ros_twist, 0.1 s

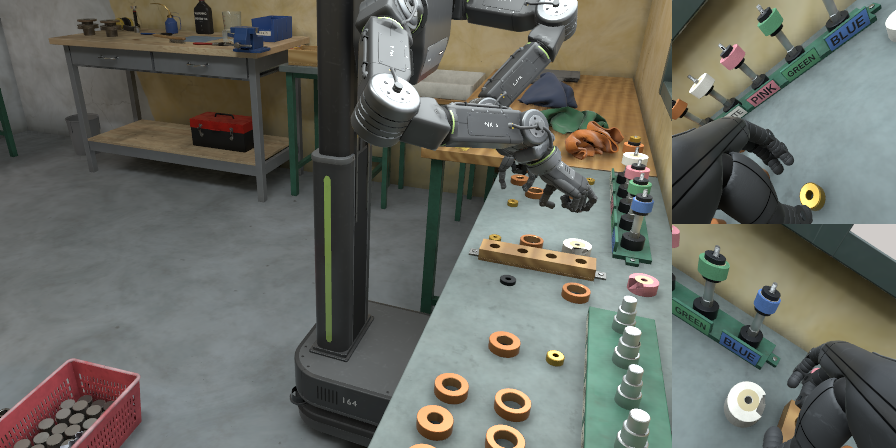R 467 -236 102, 1 21 -98, 100 -1 1, 26, tips 13 13 91, 13 66 91, 5 36 62, -8 34 55, -18 33 50. L 348 -6 55, -1 -1 -100, -97 -25 1, 38, tips 13 -14 104, 20 -65 105, 5 -65 105, -8 -34 55, -18 -33 50. Base. Camera 442 -1351 563, -35 83 -43, 92 39 0

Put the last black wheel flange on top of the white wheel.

right_twist: {linear: {x: -0.100, y: -0.196, z: -0.077}, angular: {x: 0.00, y: 0.00, z: 0.00}}
right_gripper: {position: 0.026}
right_thumb: {thumb_x: 0.000, thumb_y: 0.000, thumb_z: 0.000}
right_index: {index_x: 0.000, index_y: 0.000, index_z: 0.000}
right_middle: {middle_x: 0.000, middle_y: 0.000, middle_z: 0.000}
right_ring: {ring_x: 0.000, ring_y: 0.000, ring_z: 0.000}
right_little: {little_x: 0.000, little_y: 0.000, little_z: 0.000}
left_twist: {linear: {x: 0.000, y: 0.000, z: 0.000}, angular: {x: 0.00, y: 0.00, z: 0.00}}
left_gripper: {position: 0.039}
left_thumb: {thumb_x: 0.000, thumb_y: 0.000, thumb_z: 0.000}
left_index: {index_x: 0.000, index_y: 0.000, index_z: 0.000}
left_middle: {middle_x: 0.000, middle_y: 0.000, middle_z: 0.000}
left_ring: {ring_x: 0.000, ring_y: 0.000, ring_z: 0.000}
left_little: {little_x: 0.000, little_y: 0.000, little_z: 0.000}
cmd_vel: {linear: {x: 0.000, y: 0.000}, angular: {z: 0.00}}
